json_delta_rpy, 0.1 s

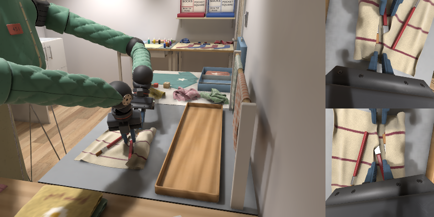R 653 -243 32, 4 34 -94, 98 15 9, 18. L 660 -122 25, -5 -42 -90, -99 10 0, 13. Base. Camera 875 -1063 494, -11 92 -38, 99 12 -1

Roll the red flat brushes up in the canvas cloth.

{"right": {"position": {"x": 0.0, "y": 0.7, "z": -3.9}}, "left": {"position": {"x": -0.4, "y": 0.6, "z": -1.8}}}
